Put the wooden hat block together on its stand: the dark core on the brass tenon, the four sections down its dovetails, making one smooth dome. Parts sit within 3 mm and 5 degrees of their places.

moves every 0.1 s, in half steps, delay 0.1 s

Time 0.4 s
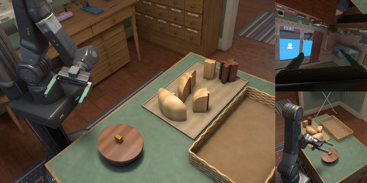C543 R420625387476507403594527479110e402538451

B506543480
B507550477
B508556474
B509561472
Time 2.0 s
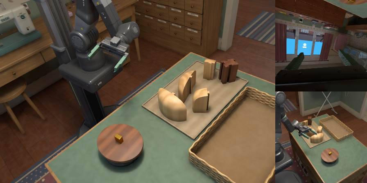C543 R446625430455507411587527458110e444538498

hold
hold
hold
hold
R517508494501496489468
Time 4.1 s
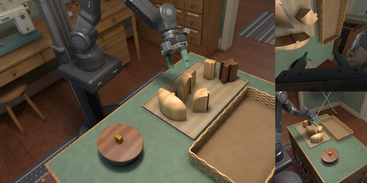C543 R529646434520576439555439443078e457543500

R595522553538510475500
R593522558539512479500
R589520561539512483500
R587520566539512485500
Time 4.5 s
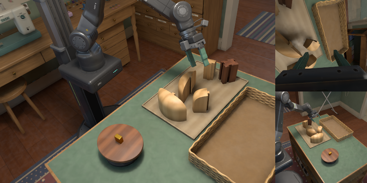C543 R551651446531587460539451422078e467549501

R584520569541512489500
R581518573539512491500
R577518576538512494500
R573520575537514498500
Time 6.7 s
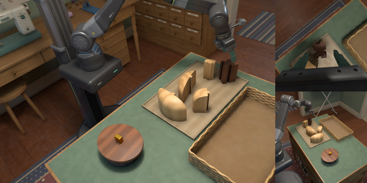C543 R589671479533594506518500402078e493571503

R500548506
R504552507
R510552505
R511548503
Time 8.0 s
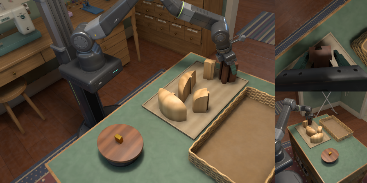C543 R593690481534594506519500402078e501583503

R497500499500500500460
R498500501500500500460
R498500501500500500460
R498500501500500500490
R497488499500500500490
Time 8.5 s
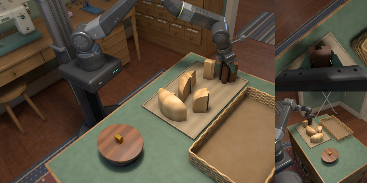C543 R593690481534594506519500402052e501583503

R497470499500500500490
R497446499
R496424501
R494414496500504500500
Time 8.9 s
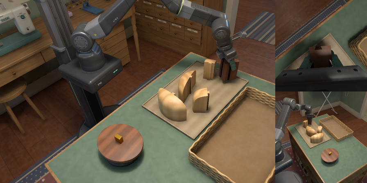C543 R594682481534594506519500402052e497578504

R491414486502510499500
R483422468504518499500
R472432446506530500500
R462448428508542499500
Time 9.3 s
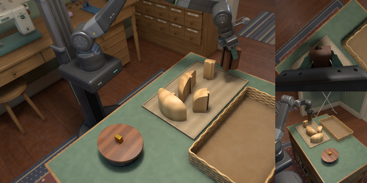C543 R591663476534594504508502400052e490569502

R455462420510550499500
R449474416510554499500
R446482412510558499500
R440490412511560496500
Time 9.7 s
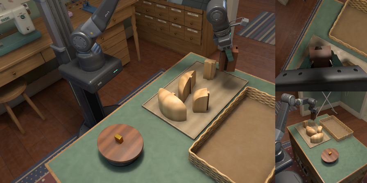C543 R579655456535593497463511408052e483563495

R435494412511560496500
R432498413511562496500
R430500415511562494500
R425500419511562494500
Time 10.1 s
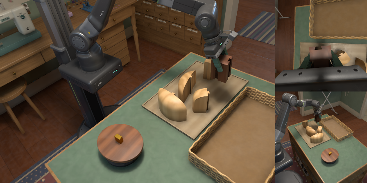C543 R567655439535593489430519432052e475558489

R421500420513564496500
R420500423514564498500
R418500428514564498500
R414502431512564498500
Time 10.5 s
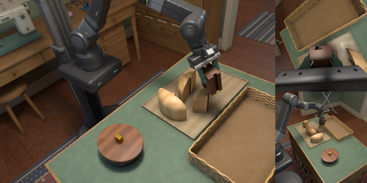C543 R550655421531593482407526475052e468555483

R409502435513566500500
R409502439515568499500
R405502443515568499500
R402504446515568501500
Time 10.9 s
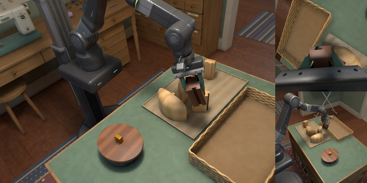C543 R530655407522595478408527527052e462553477

R400504451515570506500
R399504455515572508500
R399504461515572508500
R396504465514574510500
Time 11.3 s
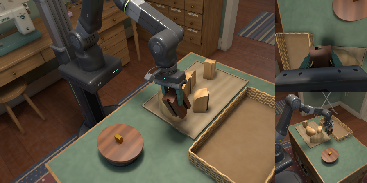C543 R507656396507598482436518574052e456552470

R393504470514574512500
R391504477515576514500
R391504481514576517500
R391504483513576519500
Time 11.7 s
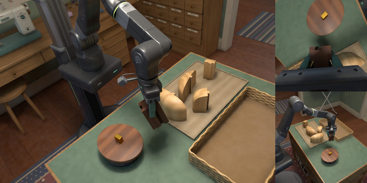C543 R483657390490599495487504599052e451554463

R391504489513578521500
R393508495511576522500
R401514501509570522500
R425520503506554519500
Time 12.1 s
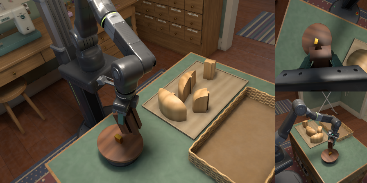C543 R460659387477596514544498590052e445557454

R459528503504530511500
R484524503502512506500
R495512504
hold
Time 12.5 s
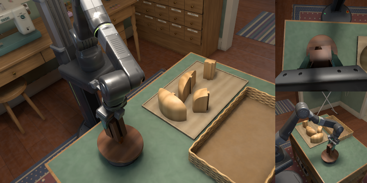C543 R451664388474594522562499578052e444560450

hold
hold
hold
R501500504
R504500505
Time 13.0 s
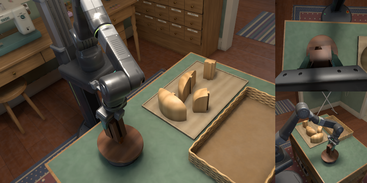C543 R451664388474594522562499579052e444560450

hold
hold
R499500504
hold
hold
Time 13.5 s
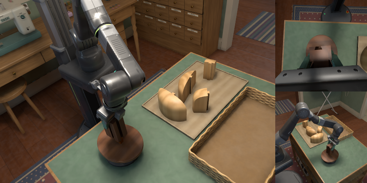C543 R452664388474594521562499579052e444560450

R502502499
R504504494
hold
hold
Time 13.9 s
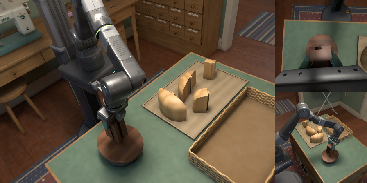C543 R452664387474594522562499579052e445561450

hold
hold
R501506502500498500500
R503514501501498502500
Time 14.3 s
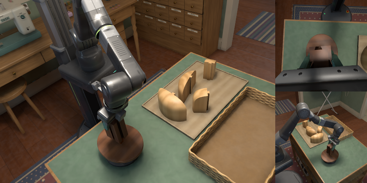C543 R452665387474594521561499579052e445561449

R501516502
R501514502
hold
hold
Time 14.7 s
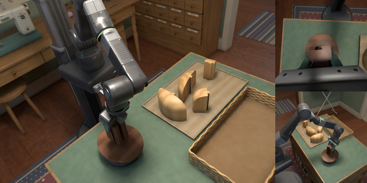C543 R452668387473594522561499579052e446563448

hold
R499508503
R499518503
R501524502
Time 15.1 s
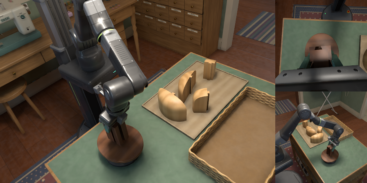C543 R452670387473594522561500579052e446563447

R501524502
R501522502
R499520503499500498515
hold
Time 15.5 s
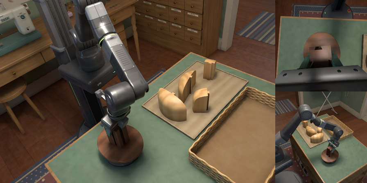C543 R452674387473594522561499579052e447566446

hold
R501502502
hold
hold
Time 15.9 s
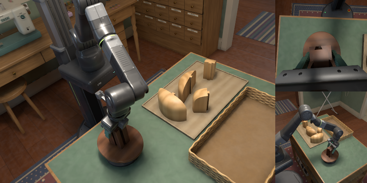C543 R452675387473594522561499579067e447566446

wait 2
R499480503
R501458504500498500500
R508438504499494498500
R518428505498484494500
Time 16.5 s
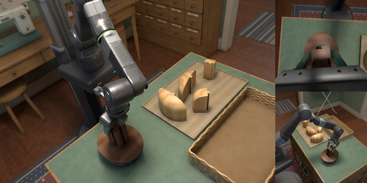C543 R453666387473594521559499580067e446562449

R543438509498458488500
R568456516498434482500
R582478519497422478500
R587492522494418477500
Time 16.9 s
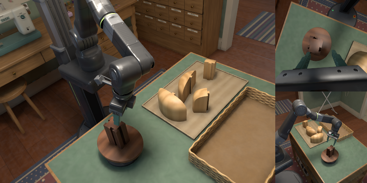C543 R467656389479598508518496598067e447555459

R588498526493414479500
R588500530492412482500
R587502535490412482500
R588500537489414485500
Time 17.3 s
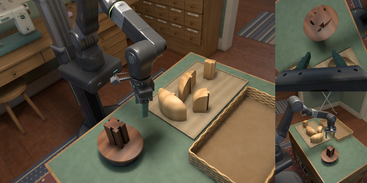C543 R487656395494600493452504588067e451551468

R585500540487414487500
R584502544488412489500
R583502549487414492500
R582502551487414492500
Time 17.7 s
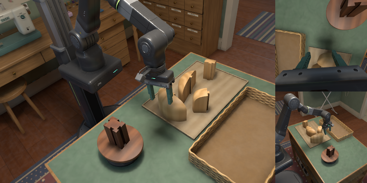C543 R506656404510598484409515538067e454549476

R579504556487414494500
R576504559486414496500
R573506562487414498500
R572506565489416499500
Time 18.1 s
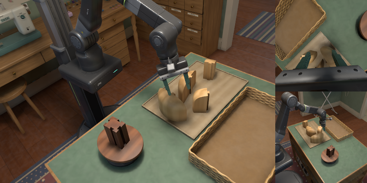C543 R524657417523596485406518472067e458549482

R571508569489416499500
R569508574489414499500
R563510578489414499500
R560510579489414499500
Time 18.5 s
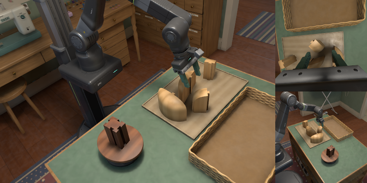C543 R540658433530595495443513419067e464551486

R556510583492414501500
R555512585494414502500
R551512586496414499500
R548512589495414497500
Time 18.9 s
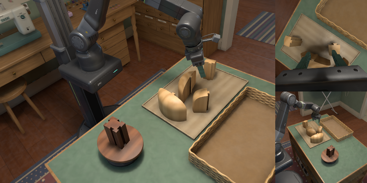C543 R553661452528596509505508400067e471554490

R542512591496414495500
R539512594498414494511
R537512595498416494500
R534516592499420492500
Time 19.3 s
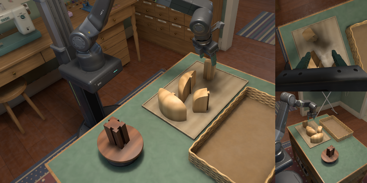C543 R562664473520595523566504425078e480559495

R528526579501434491500
R521536565502452493500
R512540544501472496500
R506534523
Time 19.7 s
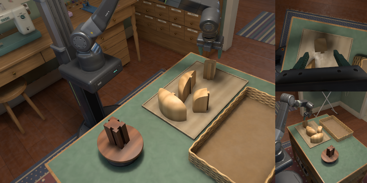C543 R568671487514594530589501455078e487565500

R499520509502498499500
hold
hold
hold
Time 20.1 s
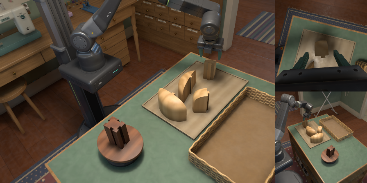C543 R568673488514594531590501456078e488567500

hold
hold
R497500497
R495500497
R495500497
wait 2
